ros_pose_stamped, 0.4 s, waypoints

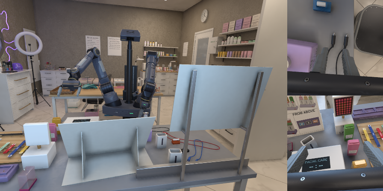R 552 -314 273, 83 17 -52, 20 -98 0, 110. L 444 161 114, 3 -27 -96, -99 -14 1, 27. Base. Camera 1537 259 545, -97 -7 -25, -8 100 4
right_pose: {position: {x: 0.5521, y: -0.3136, z: 0.2725}, orientation: {x: -0.868, y: -0.088, z: -0.485, w: 0.052}}
right_gripper: {position: 0.1100}
left_pose: {position: {x: 0.4444, y: 0.1611, z: 0.1143}, orientation: {x: 0.749, y: -0.649, z: 0.100, w: 0.091}}
left_gripper: {position: 0.0270}
base: {forward: 0.0000, left: 0.0000, turn_left: 0.000}

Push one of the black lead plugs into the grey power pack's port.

right_pose: {position: {x: 0.5513, y: -0.3132, z: 0.2727}, orientation: {x: -0.868, y: -0.089, z: -0.485, w: 0.052}}
left_pose: {position: {x: 0.4507, y: 0.1563, z: 0.1054}, orientation: {x: 0.742, y: -0.659, z: 0.090, w: 0.081}}
